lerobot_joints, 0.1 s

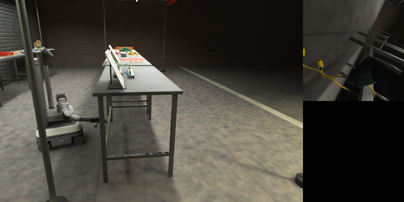R joints 91 118 62 98 -28 5 -171, 549 -94 180, 88 -23 -42, 26 97 0, 0, tips 14 33 105, 14 45 106, 5 37 59. Torso joints 11. Base. Camera 20 -2366 1203, 43 85 -31, 90 -44 2
{"j1.pos": 91.4, "j2.pos": 117.9, "j3.pos": 62.0, "j4.pos": 97.8, "j5.pos": -28.5, "j6.pos": 4.8, "j7.pos": -171.4, "grip.pos": 0, "thumb_x.pos": 13.6, "thumb_y.pos": 33.3, "thumb_z.pos": 105.0, "index_x.pos": 14.4, "index_y.pos": 45.1, "index_z.pos": 106.0, "middle_x.pos": 5.4, "middle_y.pos": 36.6, "middle_z.pos": 58.9, "t1.pos": 11.0, "forward.pos": 0.0, "left.pos": 0.0, "turn_left.pos": 0.0}

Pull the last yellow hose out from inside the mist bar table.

{"j1.pos": 94.6, "j2.pos": 116.5, "j3.pos": 60.2, "j4.pos": 101.6, "j5.pos": -28.8, "j6.pos": 4.2, "j7.pos": -171.4, "grip.pos": 0, "thumb_x.pos": 14.2, "thumb_y.pos": 51.2, "thumb_z.pos": 97.6, "index_x.pos": 16.9, "index_y.pos": 26.6, "index_z.pos": 97.7, "middle_x.pos": 5.4, "middle_y.pos": 36.6, "middle_z.pos": 56.2, "t1.pos": 11.1, "forward.pos": 0.0, "left.pos": 0.0, "turn_left.pos": 0.0}
